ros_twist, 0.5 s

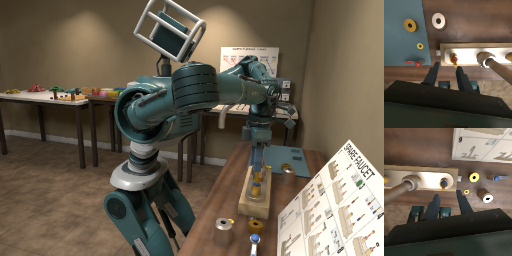R 381 -146 157, 1 0 -100, 27 -96 0, 40. L 394 90 154, 0 0 -100, -25 -97 0, 41. Base. Camera 410 -904 458, -28 92 -26, 95 30 3

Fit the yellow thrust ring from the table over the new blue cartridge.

right_twist: {linear: {x: -0.064, y: -0.111, z: -0.066}, angular: {x: 0.00, y: 0.00, z: 0.67}}
right_gripper: {position: 0.044}
left_twist: {linear: {x: 0.037, y: 0.137, z: -0.063}, angular: {x: 0.01, y: -0.02, z: -0.62}}
left_gripper: {position: 0.044}
cmd_vel: {linear: {x: 0.000, y: 0.000}, angular: {z: 0.000}}
